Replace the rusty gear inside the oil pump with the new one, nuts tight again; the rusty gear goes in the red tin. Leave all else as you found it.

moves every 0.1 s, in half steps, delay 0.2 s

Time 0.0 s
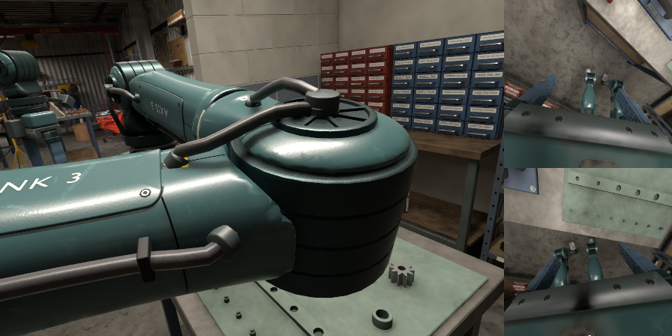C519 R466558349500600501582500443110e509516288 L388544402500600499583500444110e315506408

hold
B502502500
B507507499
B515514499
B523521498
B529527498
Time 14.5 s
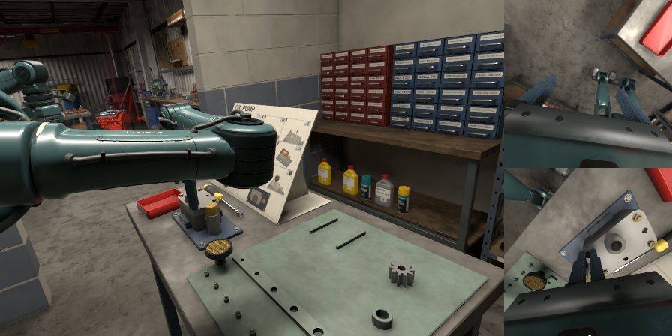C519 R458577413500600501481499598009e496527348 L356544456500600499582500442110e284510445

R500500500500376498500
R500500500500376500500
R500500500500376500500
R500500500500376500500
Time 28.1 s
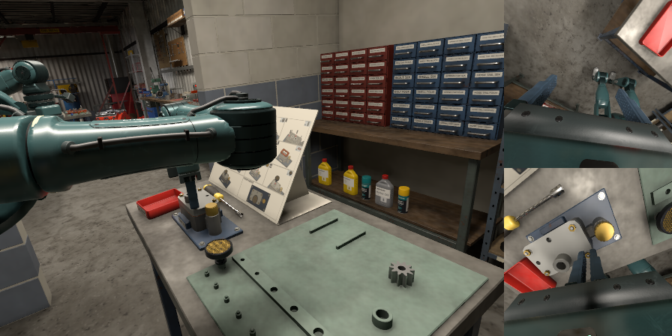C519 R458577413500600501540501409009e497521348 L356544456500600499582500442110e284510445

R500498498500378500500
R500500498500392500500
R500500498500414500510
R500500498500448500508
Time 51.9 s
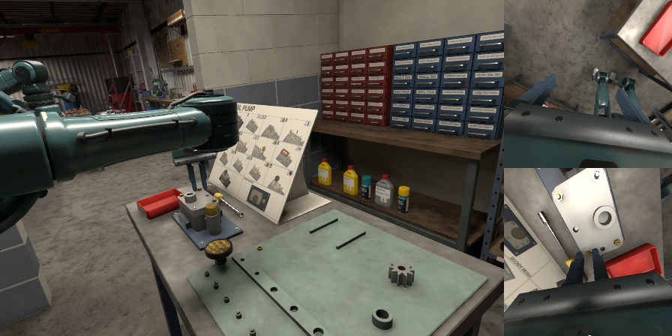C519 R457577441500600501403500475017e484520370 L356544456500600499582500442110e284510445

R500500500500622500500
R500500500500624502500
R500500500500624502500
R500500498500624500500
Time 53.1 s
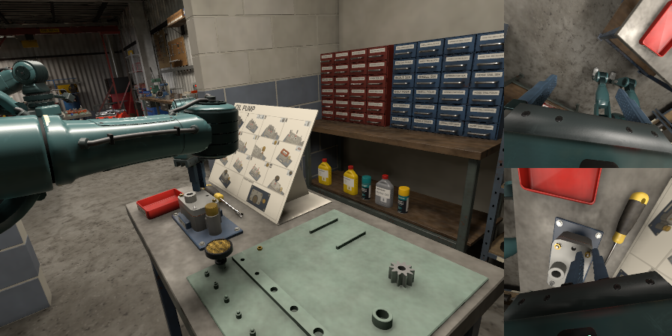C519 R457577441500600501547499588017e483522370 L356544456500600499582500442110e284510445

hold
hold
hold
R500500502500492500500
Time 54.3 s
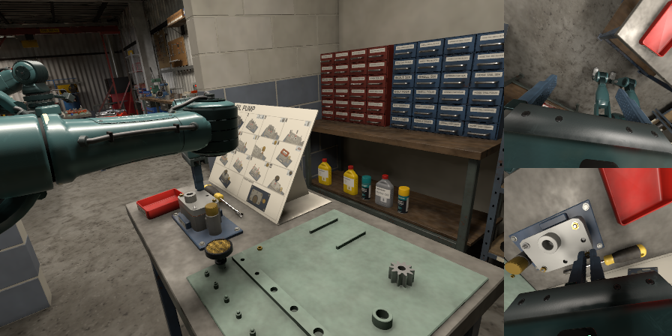C519 R457577441500600500450500586009e483521370 L356544456500600499582500442110e284510445

R500500500500376500500
R500500500500376500500
R500500500500376500500
R500500500500376500500
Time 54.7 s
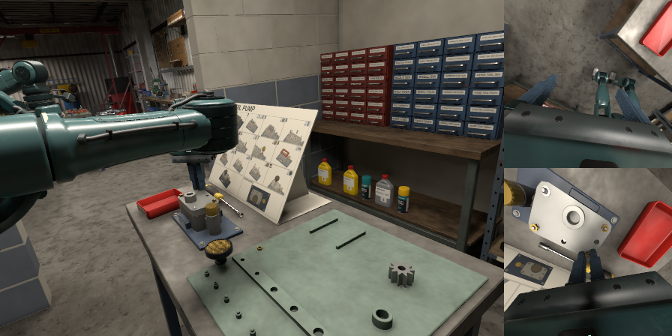C519 R457577441500600500401500515009e483520370 L356544456500600499582500442110e284510445

R502500500500376500500
R502500500500376500500
R502500500500376500500
R502500500500376500500
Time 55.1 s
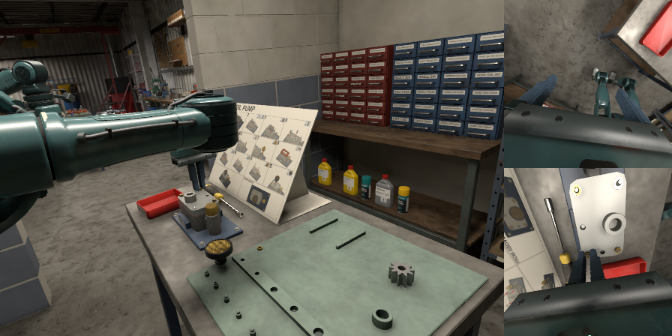C519 R457577441500600500427500432009e483520370 L356544456500600499582500442110e284510445

R502500500502378500500
R502500500502376500500
R502500500500376498500
R502500502500376498500
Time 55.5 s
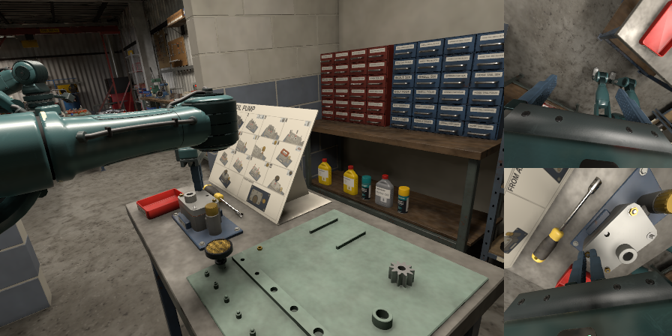C519 R457577441499600501508501400009e484519370 L356544456500600499582500442110e284510445

R502500502500376498500
R502500502500380500500
R502500502500394500500
R502500502502414498510
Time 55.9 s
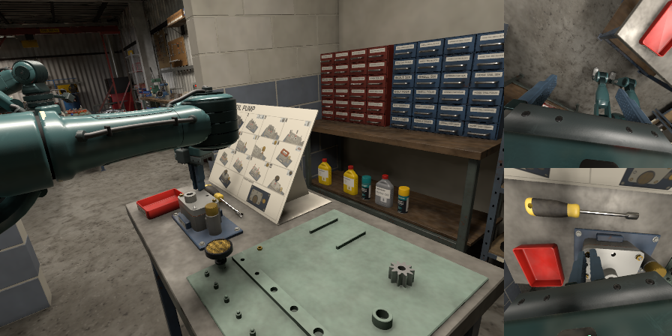C519 R457577441500600501583501444009e484519370 L356544456500600499582500442110e284510445

R502502502502448498508
R500502502500480500500
R498500500
R498500500500508500500
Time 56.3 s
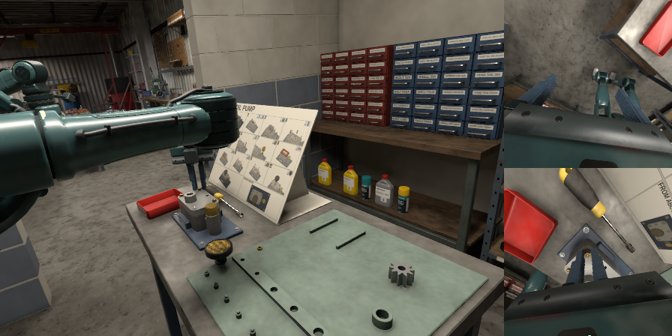C519 R457577441500600501600500502017e484518370 L356544456500600499582500442110e284510445

R500500500500550500500
R500500500500596500500
R500500500500618500500
R500500500500622500500
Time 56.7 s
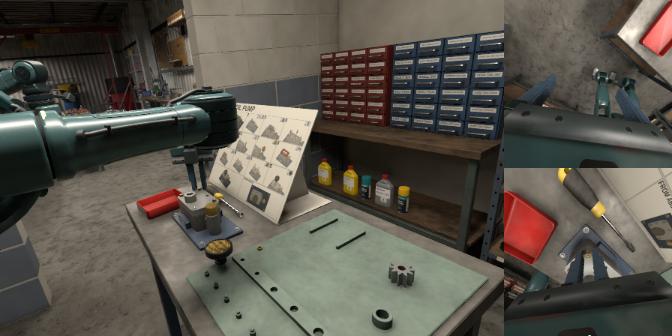C519 R457577441500600501599500490017e484518370 L356544456500600499582500442110e284510445

R500500500500624500500
R500500500500624500500
R500500500500624500500
R500500500500624502500
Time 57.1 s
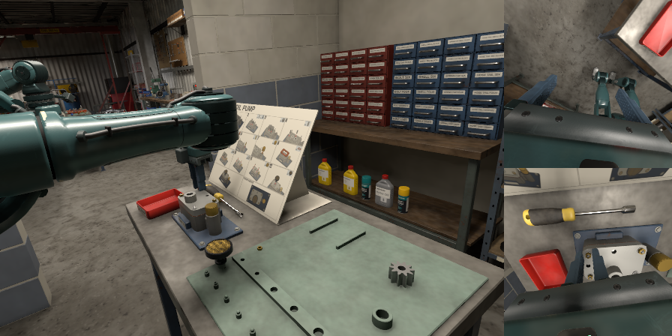C519 R457577441500600501556500417017e483519370 L356544456500600499582500442110e284510445

R498500500502624502500
R500500500500624500500e502498496
R500500500500624500500
R500500500500624500500
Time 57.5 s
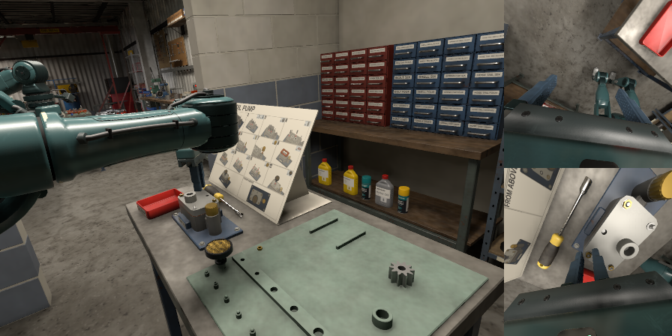C519 R457577441499600501470501405017e484520370 L356544456500600499582500442110e284510445

R500500500500624500500
R500500500500624500500
R500500500500624500500
R500500500500624500500
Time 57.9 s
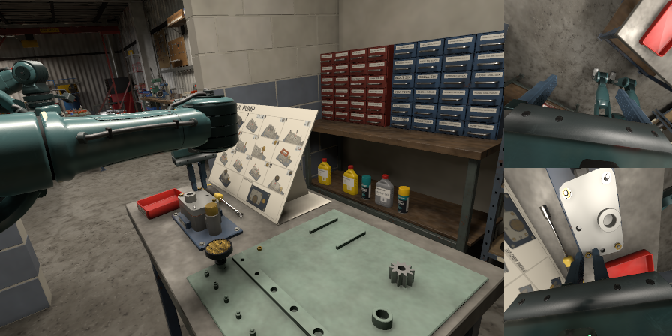C519 R457577441500600501407500464017e484520370 L356544456500600499582500442110e284510445

R500500500500624500500
R500500500500622500500
R500500500500622500500
R500500500500624500500
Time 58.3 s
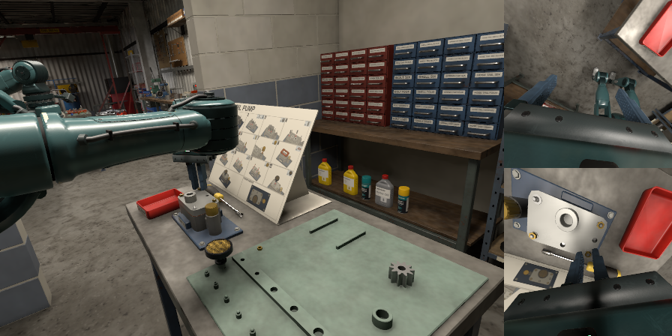C519 R457577441500600501414500551017e483521370 L356544456500600499582500442110e284510445

R500500500500624500500
R500500500500622500500
R500500500500608502500
R498500500500586502500
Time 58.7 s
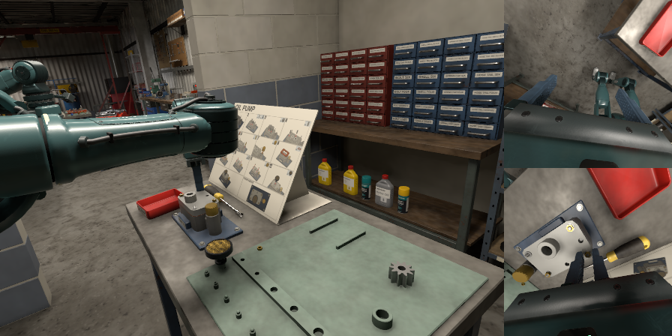C519 R457577441500600501485499599017e483522370 L356544456500600499582500442110e284510445

R500500500500552500500
hold
hold
hold
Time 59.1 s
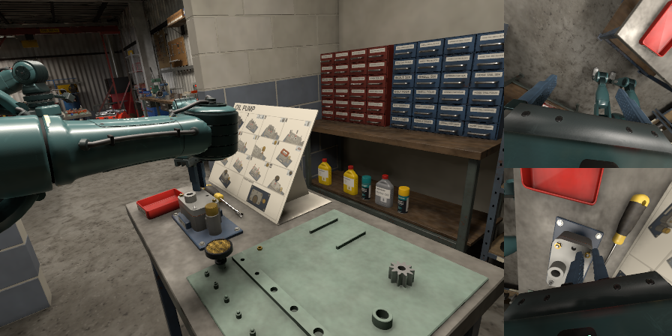C519 R457577441500600501546499589017e483523370 L356544456500600499582500442110e284510445

R500500498500500500483
hold
hold
hold
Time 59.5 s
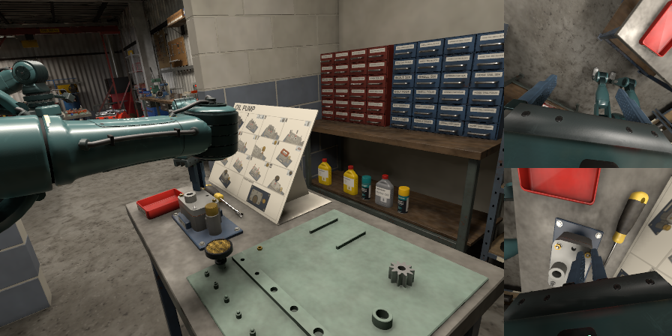C519 R457577441500600501547499588010e483523370 L356544456500600499582500442110e284510445

R500500500500472500500
R500500500500426500500
R500500500500390500500
R500500500500378500500
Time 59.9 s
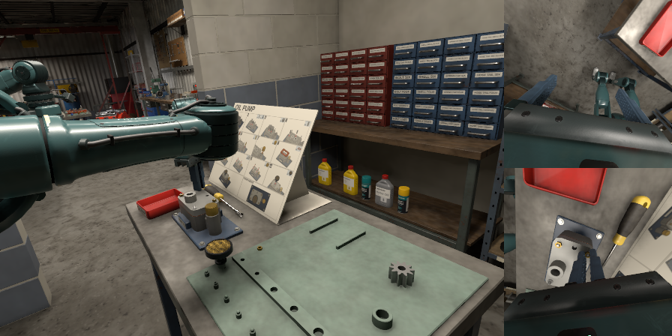C519 R457577441500600501534499594009e483523370 L356544456500600499582500442110e284510445

R500500500500376498500
R500502500500376498500
R500502500500376500500
R500502500500376500500
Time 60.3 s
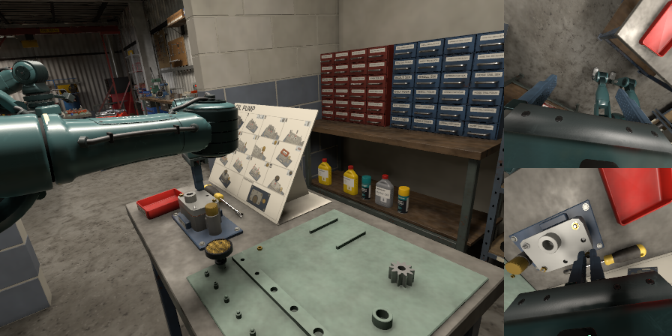C519 R457577441500600501450499586009e483522370 L356544456500600499582500442110e284510445

R500502500500376500500
R500502500500376500500
R500502500500376500500
R500502500500376500500
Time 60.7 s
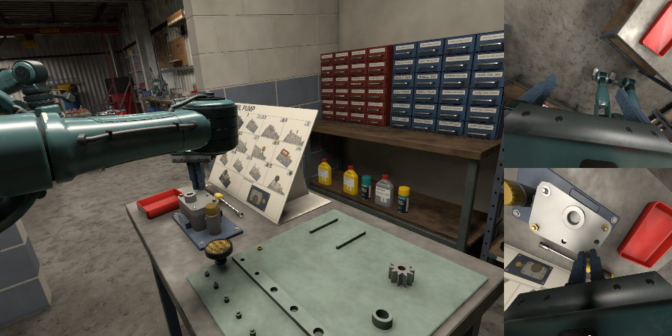C519 R457577441500600501401500515009e483521370 L356544456500600499582500442110e284510445

R500502500500376500500
R500502500500376500500
R500502500500376500500
R500502500500376498500
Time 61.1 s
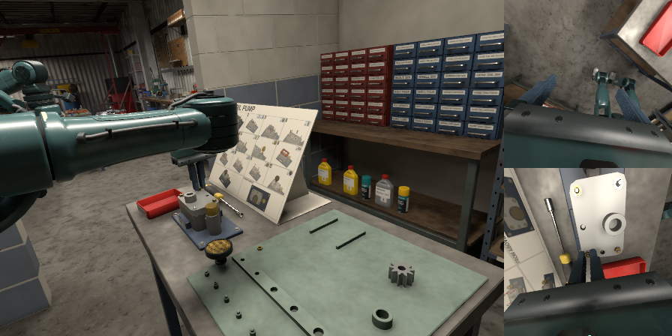C519 R457577441500600501427500432009e484520370 L356544456500600499582500442110e284510445

R500502500500376498500
R500502500500376500500
R500502500500376500500
R500502500500376500500
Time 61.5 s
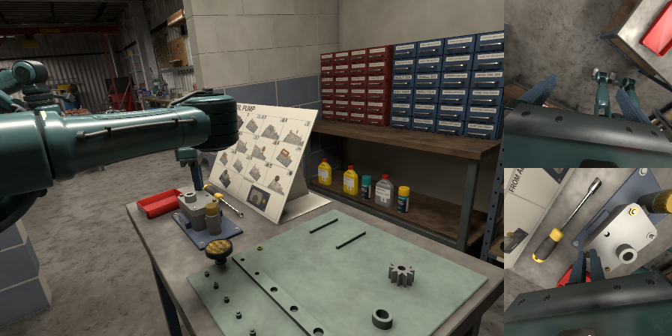C519 R457577441500600501508501400009e484519370 L356544456500600499582500442110e284510445

R500502500500376500500
R500502500500376500500
R500502500500386500500
R500502500500400498500
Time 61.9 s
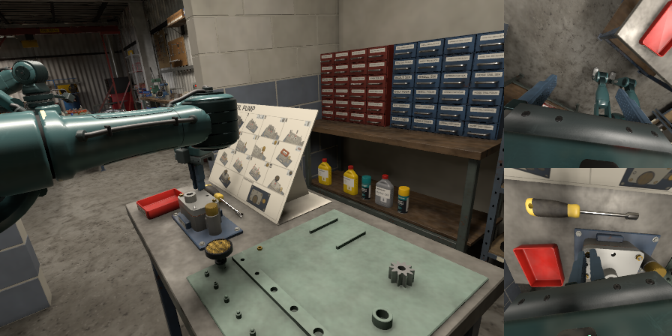C519 R457577441500600501583501444009e484519370 L356544456500600499582500442110e284510445

R500502500500430498510
R500502500500466500508
hold
hold
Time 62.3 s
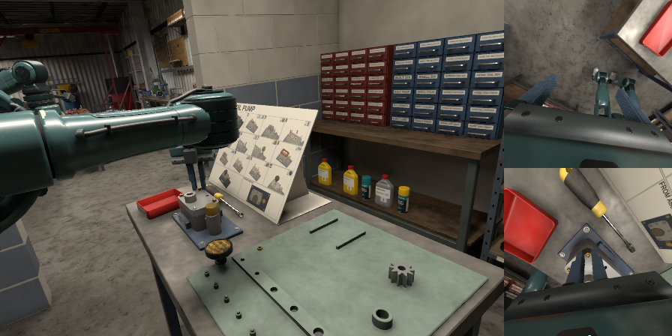C519 R457577441500600501600500503018e484518370 L356544456500600499582500442110e284510445

R500500500500528500500
R500500500500574500500
R500500500500610500500
R500500500500622500500
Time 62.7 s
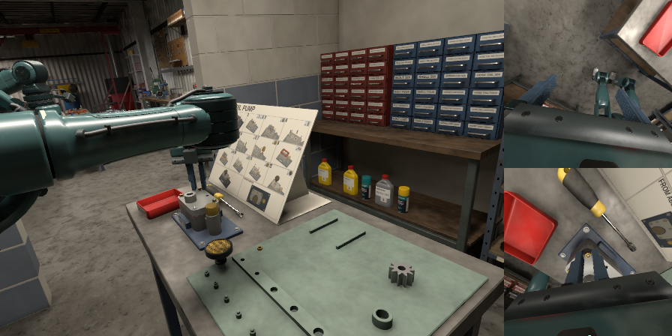C519 R457577441500600501599500490017e484518370 L356544456500600499582500442110e284510445

R500500500500624500500
R500500500500624500500
R500500500500624502500e500494502
R500500500500624502500
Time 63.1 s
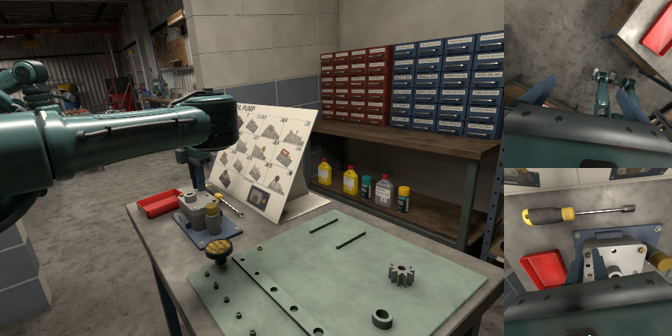C519 R457577441500600501556501417017e484519370 L356544456500600499582500442110e284510445

R500498500500624500500
R500500500500624500500
R500500500500624500500
R500500500500624500500
